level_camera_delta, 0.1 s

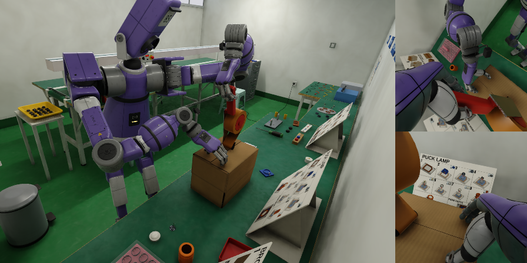R 118 511 776, 32 90 28, 76 -7 -64, 72, tips 17 4 124, 21 91 126, 4 92 125, -11 92 121. L 150 267 823, 44 89 10, 65 -40 65, 16, tips 17 -26 125, 21 -57 125, 5 -56 124, -12 -49 119. Base. Camera 1522, 4 46 89, 100 -8 0

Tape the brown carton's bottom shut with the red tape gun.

R500507500501500502501t499499500i500500500m500500500r499500500 L530487529499500498485t497467487i499514495m500512494 B500500500
